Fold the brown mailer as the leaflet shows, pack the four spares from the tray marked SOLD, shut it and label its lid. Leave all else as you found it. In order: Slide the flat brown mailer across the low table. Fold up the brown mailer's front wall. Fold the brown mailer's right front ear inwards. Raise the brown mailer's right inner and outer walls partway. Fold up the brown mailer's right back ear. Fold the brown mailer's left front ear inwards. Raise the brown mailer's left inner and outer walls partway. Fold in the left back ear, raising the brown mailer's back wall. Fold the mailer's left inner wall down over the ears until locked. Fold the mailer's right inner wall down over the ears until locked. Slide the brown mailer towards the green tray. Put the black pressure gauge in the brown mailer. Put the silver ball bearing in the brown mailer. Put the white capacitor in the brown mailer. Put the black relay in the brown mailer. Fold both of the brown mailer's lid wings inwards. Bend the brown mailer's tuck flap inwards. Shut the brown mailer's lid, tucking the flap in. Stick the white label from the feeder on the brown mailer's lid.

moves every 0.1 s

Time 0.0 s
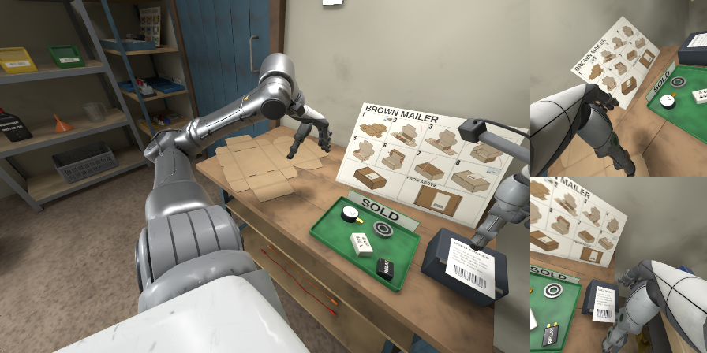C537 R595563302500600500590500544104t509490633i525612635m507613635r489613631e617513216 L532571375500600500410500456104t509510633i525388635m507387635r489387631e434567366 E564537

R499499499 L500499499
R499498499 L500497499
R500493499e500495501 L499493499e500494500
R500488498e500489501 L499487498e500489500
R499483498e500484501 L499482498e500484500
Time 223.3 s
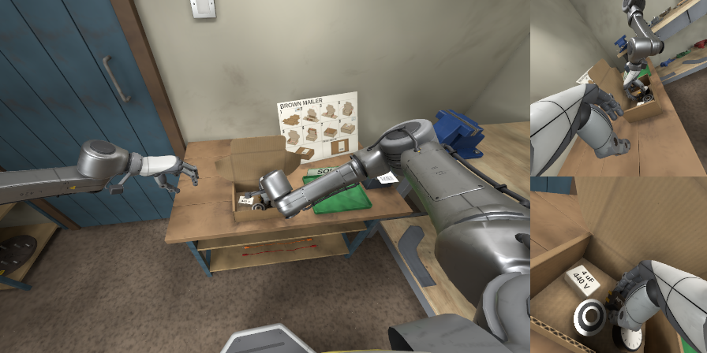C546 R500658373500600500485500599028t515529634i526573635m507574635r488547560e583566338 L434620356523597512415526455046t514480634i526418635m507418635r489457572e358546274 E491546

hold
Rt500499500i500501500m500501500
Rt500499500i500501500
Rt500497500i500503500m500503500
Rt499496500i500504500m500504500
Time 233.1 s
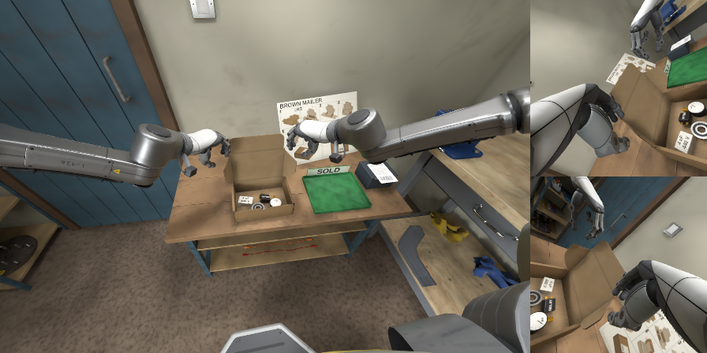C546 R527599380484593533426467558030t515527634i525573636m507573635r489543571e624523313 L461602371509594532443532424038t514477634i526423635m507423635r489456572e375526294 E491546

R490479506493512510500t500503499m500498499 L487496510490496485500
R487481507494512510500t500501500m500499500 L488498511490497484500
R486480506494513510500t500501500i500499500m500499500 L488499510491497484500
R486480505494513510500t500505499i500497499m500497499r500500499 L488500510491496485500
R485482505494512510500t500501500i501500500m501500500r500501500 L488500511491496485500
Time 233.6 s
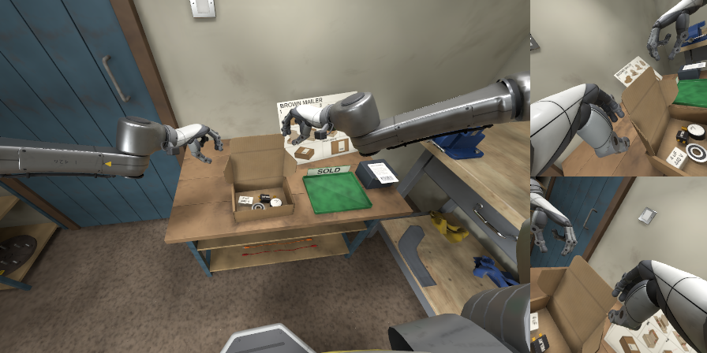C546 R520588383473593526449463578022t515531634i525570635m507570635r489543571e621519314 L456602377536592516458531415038t514477634i526423635m507423635r489456572e369533289 E491546

R481485506494512510500i500501500m500501500r500500501e485494512 L488500511490497484500
R474487507493512511500r500500501 L488501512490497484500
R464492506493512510500 L489502511491496485500
R455498504494512510500 L491503509491496485500
R451501503494511510500e460509530 L495510508492497487500
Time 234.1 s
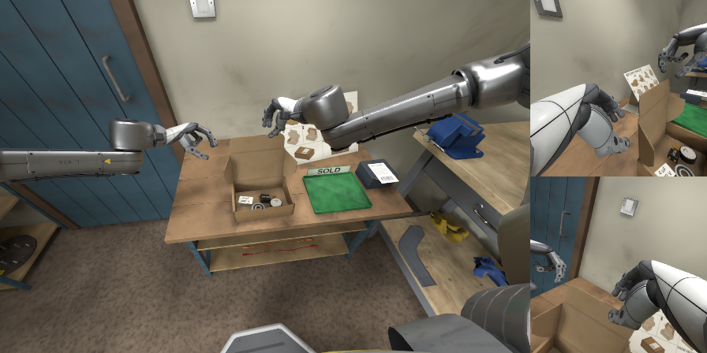C546 R501585387460589521475468591025t515530634i525571635m507572635r489543572e609518324 L452603382561580503472525407038t514477634i526423635m507423635r489456572e368540288 E491546

R451502503493511510500e457508528 L501519508494497490500
R465501502495508507500e467507520 L510531506496498493500
R486501499 L518540502
L517531499
L509513498
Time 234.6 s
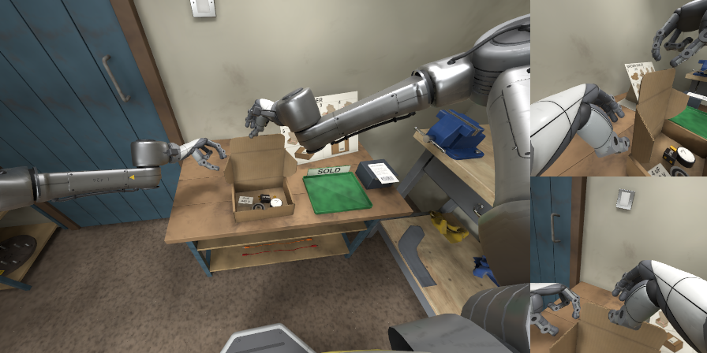C546 R489585387455587519486472595025t515530634i525571635m507572635r489543572e597520331 L458619384567574500476522406038t514477634i526423635m507423635r489456572e372558291 E491546

hold
R500499499
hold
hold
hold
L502498500
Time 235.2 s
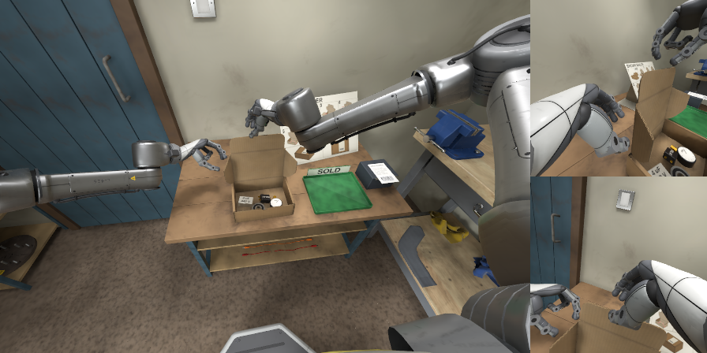C546 R489585387455587519486472595025t515530634i525571635m507572635r489543572e597520331 L458619384567574501476523406038t514477634i526423635m507423635r489456572e372559291 E491546

hold
hold
R499508501499499500500t500501500i500499500
R498518503498499500500t501504500i500496500m500496500
R498521504498499500500t501505500i500495500
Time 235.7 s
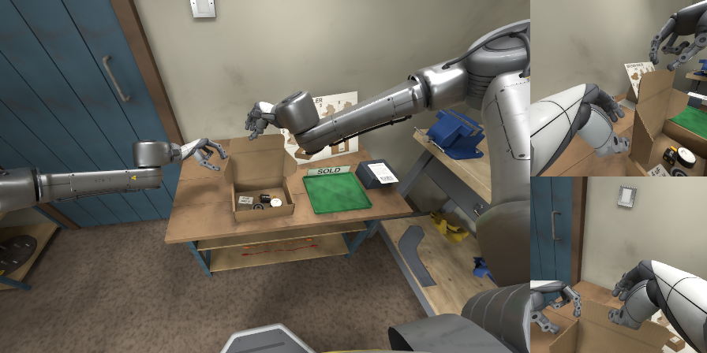C546 R488589388455587517485473595023t515531634i525570635m507571635r489543572e596523333 L458619385567574501476523406038t514477634i526423635m507423635r489456572e372559292 E491546

R499520503498499500500i500495500m500495500
R500512499500499500500t501504500i500495500m500495500
R501503494503500500500t501504500i500495500m500495500
R502499493505500501500i500495500m500495500e502505500
R501499493505500501500t501504500i500495500m500495500e503506500
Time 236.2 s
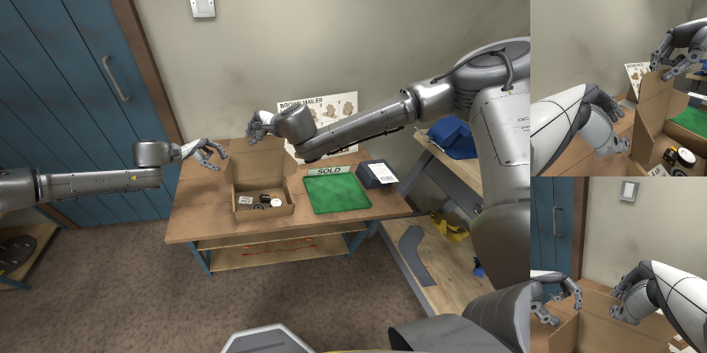C546 R488595387454587519484471594009t516538634i525562636m507563635r489543572e596529334 L458619385567574501476523406038t514477634i526423635m507423635r489456572e372559292 E491546

R501499494504500501500i500494500m500495500
R501500492505500501500t501503500i500494500m500495500
R502503484508500501500t501504500i500496499m500495500
R504506477511500502500t500503499m500499499r500500499
R504507477514500502500t501511496i498493497m500497497r500500497e507528500
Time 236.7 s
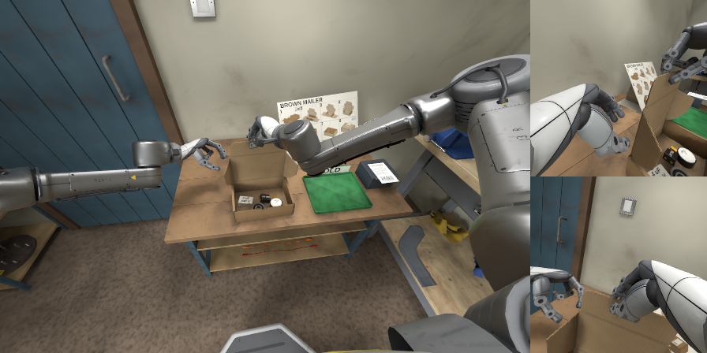C546 R489595381452582531485458589000t517541634i526558636m507557636r489543572e600536333 L458618385567574501476523406038t514477634i526423635m507423635r489456572e372558292 E491546

R503509481515500502500t502517493i497489495m499493495e504527502
R502510485515499503500t502518493i497487495m499491496r500500497e501528501
R502512487516499503500t501517494i497486495m499491496r500500497
R502515488516500502500t501516494r500500497 L500500499
R502518489515500502500t501515494i495485494r500500497
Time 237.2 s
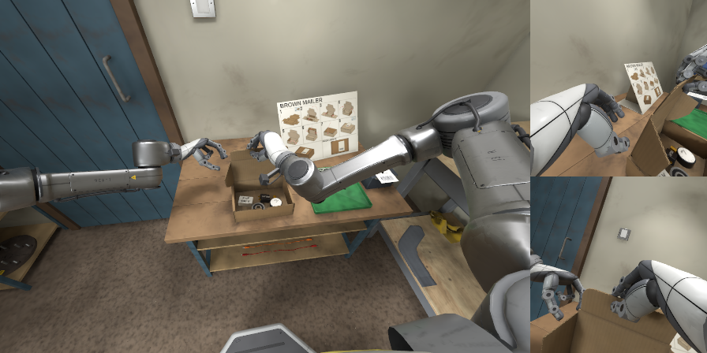C546 R490598374448567553488432573000t518545633i528560637m506558635r489544567e601551334 L458618385567574501476523406038t514477634i526423635m507423635r489456572e372559292 E491546

R501523491515500502500t501516493i495486494r500500497e492532501
R501526492514500502500t501511496i497489496m500493497
R501527492509500501500t500501500i500495498m500496498r500500501
R501527491t499497502i501498500m500497499r500500502
R501523491t500498501m499497499
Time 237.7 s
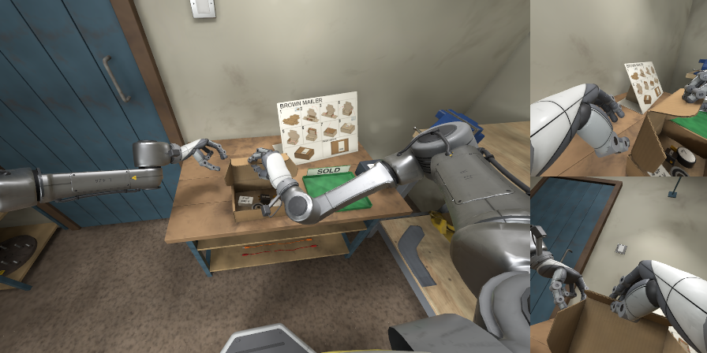C546 R491607369446552566491418557002t517544633i528561637m507563636r489543565e598565333 L458619385567574501476523406038t514477634i526423635m507423635r489456572e372559292 E491546

R501520492t500500499i500501500e496510500
R499520499497500499500i500501500m499494498e495507501
R497519509t500501498i500504499m499493496e495506501
R496518516496499499500t500498498i499508499m499494495r500500502e495502502
R496514517496499499500t499493499i499511500m499495495r500500503
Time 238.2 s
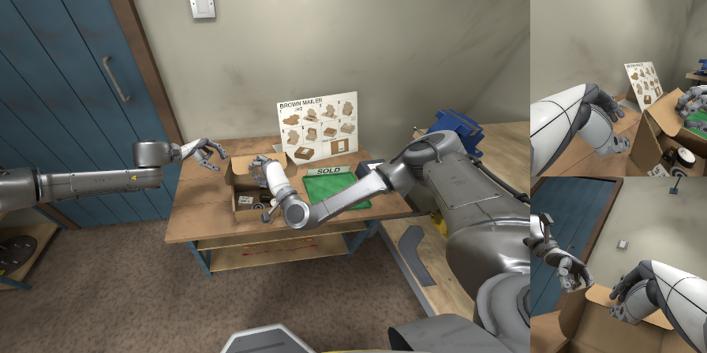C546 R491616370446554565490419558011t517539633i527564636m507569636r489544566e596569333 L458619385567574501476523406038t514477634i526423635m507423635r489456572e372559292 E491546

R498507511497500499500t498488501i499509500m499502497r500500504
R502500500497500499500t499495501i499501499m500500498r500500503
R509491484494499499500t499496501i499501499m500502499r500500502
R517483471490497499500t499495500i499504499m500506500e526479492
R529485472488492499500t499493500i500507500m500509501r500500501e539466485
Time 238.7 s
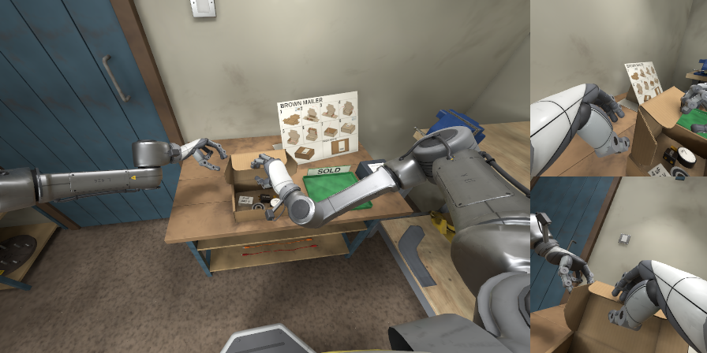C546 R494614366446561558487426566028t515528634i526572635m507573633r489543571e602565331 L458619385567574501476523406038t514477634i526423635m507423635r489456572e372559292 E491546

R539492480487488500500t499495500m500508501e549461475
R547496491487488501500i500503500m500504501e551464466
R549498500488490501500m500500501e552474458
R541500505491492500500e540486462
R532501507493494499500e527494471
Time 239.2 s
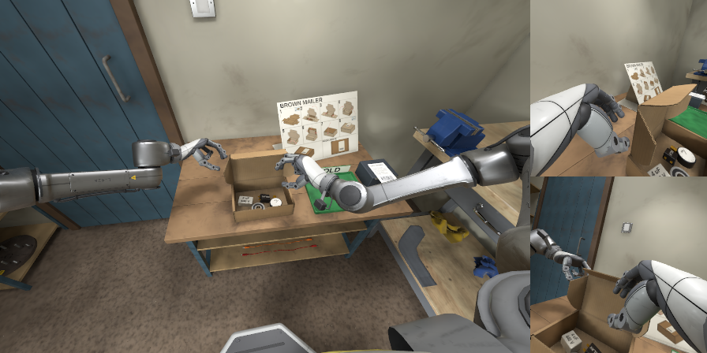C546 R516612361437570533474441577039t514523634i526578635m507579635r489543571e627549313 L458618385567574501476523406038t514477634i526423635m507423635r489456572e372559292 E491546

R526501508494496499500e521499476 Le502499502
R524501508495496500500e522515471 Le502499502
R520500507495496500500e523534465
R518501505496497500500e519548463
R518499505497498500500e513556462
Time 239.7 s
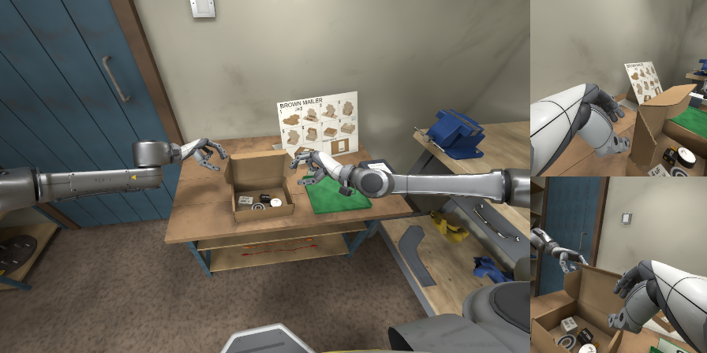C546 R528614365435574521468449580039t514523634i526578635m507578635r489543571e640561296 L458619385567574501476523406038t514477634i526423635m507423635r489456572e372558292 E491546

R517499506497498500500e505562464
R519499506497498500500
R521500507497498500500
R525500515494496500500
R531502528490493500500
